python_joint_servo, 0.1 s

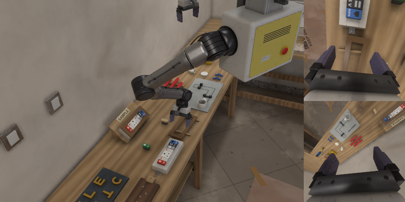R joints 106 8 -85 94 106 -96 88, 444 68 630, 0 0 -100, 0 100 0, 94. L joints 43 48 -106 111 43 -78 19, 241 279 106, -17 29 -94, 88 48 -1, 94. Torso joints 600. Base. Camera -789 943 1208, 72 -35 -60, -49 -86 -9
right.servo_j([1.841, 0.135, -1.481, 1.639, 1.848, -1.674, 1.532])
right.gripper.move(0.094)
left.servo_j([0.753, 0.841, -1.859, 1.929, 0.754, -1.367, 0.332])
left.gripper.move(0.094)
torso.move(0.600)
base.move(0.000, 0.000, 0.000)

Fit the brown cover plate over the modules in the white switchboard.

left.servo_j([0.738, 0.870, -1.828, 1.934, 0.686, -1.212, 0.313])
